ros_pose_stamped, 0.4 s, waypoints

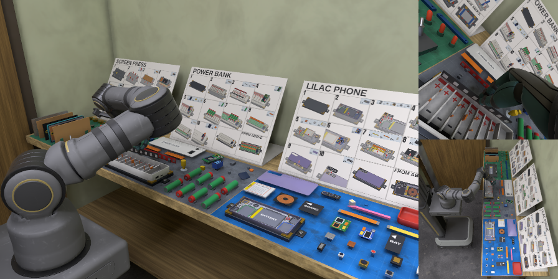R 478 202 70, -1 2 -100, 100 -5 -1, 0, tips 12 35 105, 18 42 105, 3 45 105. Base. Camera -188 -601 494, 74 57 -37, 60 -80 -2
pose: {position: {x: 0.4782, y: 0.2020, z: 0.0698}, orientation: {x: -0.725, y: -0.689, z: -0.005, w: 0.010}}
gripper: {position: 0.0000}
thumb: {thumb_x: 0.0122, thumb_y: 0.0346, thumb_z: 0.1054}
index: {index_x: 0.0178, index_y: 0.0424, index_z: 0.1055}
middle: {middle_x: 0.0033, middle_y: 0.0447, middle_z: 0.1053}
base: {forward: 0.0000, left: 0.0000, turn_left: 0.000}

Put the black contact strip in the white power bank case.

pose: {position: {x: 0.4165, y: 0.2025, z: 0.0622}, orientation: {x: -0.744, y: -0.668, z: -0.007, w: 0.023}}
thumb: {thumb_x: 0.0135, thumb_y: 0.0443, thumb_z: 0.1019}
index: {index_x: 0.0176, index_y: 0.0406, index_z: 0.1039}
middle: {middle_x: 0.0034, middle_y: 0.0421, middle_z: 0.1041}
base: {forward: 0.0002, left: -0.0001, turn_left: -0.001}
